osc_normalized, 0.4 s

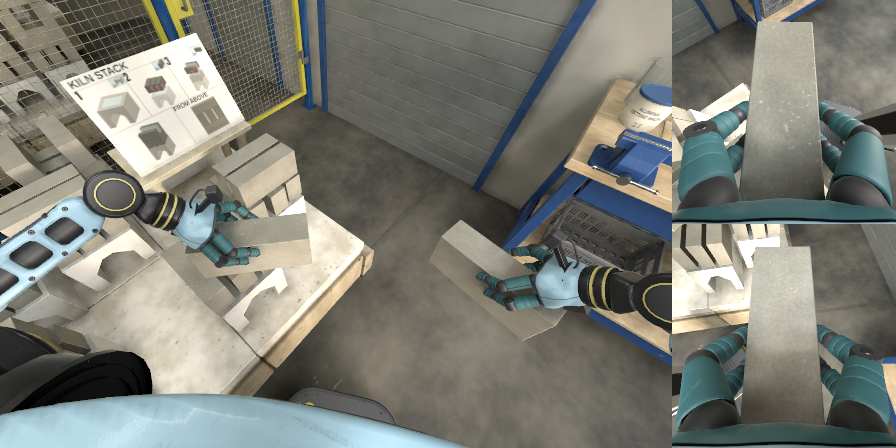R 412 -242 495, 41 52 -75, 78 -62 0, 58, tips 18 -38 131, 19 36 131, -19 36 131, -19 -39 131. L 379 241 511, 24 -62 -74, -93 -36 1, 58, tips 18 36 131, 19 -38 131, -19 -38 131, -19 36 131. Base. Head 12 54. Camera 130 12 974, 56 12 -82, 20 -98 0

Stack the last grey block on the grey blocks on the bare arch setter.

[0.008, 0.012, -0.047, 0.000, 0.000, 0.000, 0.22, 0.000, 0.000, 0.000, 0.000, 0.000, 0.000, 0.000, 0.000, 0.000, 0.000, 0.000, 0.000, 0.043, 0.113, -0.012, -0.002, -0.007, 0.071, 0.23, 0.000, 0.000, 0.000, 0.000, 0.000, 0.000, 0.000, 0.000, 0.000, 0.000, 0.000, 0.000, 0.000, 0.000, 0.000, 0.000, 0.000]
